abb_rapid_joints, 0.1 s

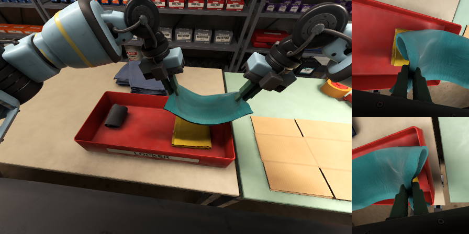R joints 114 43 -77 102 -79 86 62, 506 -153 1037, 2 32 -95, -5 -95 -32, 10. L joints 114 28 -77 95 -82 86 65, 509 55 1038, -1 -32 -95, -4 -95 32, 10. Torso joints 427. Base. Head 7 52. Camera 178 9 1330, 62 7 -78, 12 -99 0
T_ROB_R: MoveAbsJ [114.3,43.4,-77.4,101.5,-78.7,85.8,62.0], vmax, fine, tool0;
T_ROB_R: g_MoveTo 10.0;
T_ROB_L: MoveAbsJ [113.8,28.2,-76.6,94.8,-81.6,86.3,64.9], vmax, fine, tool0;
T_ROB_L: g_MoveTo 10.0;
Set_torso [427.5];
Set_base [0.0,0.0,0.0];
Set_head [6.9,51.7];

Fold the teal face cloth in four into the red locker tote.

T_ROB_R: MoveAbsJ [114.4,43.3,-77.4,101.6,-78.7,85.9,62.1], vmax, fine, tool0;
T_ROB_R: g_MoveTo 5.9;
T_ROB_L: MoveAbsJ [113.8,28.3,-76.5,94.9,-81.6,86.3,64.9], vmax, fine, tool0;
T_ROB_L: g_MoveTo 5.3;
Set_base [-0.7,-8.3,0.0];
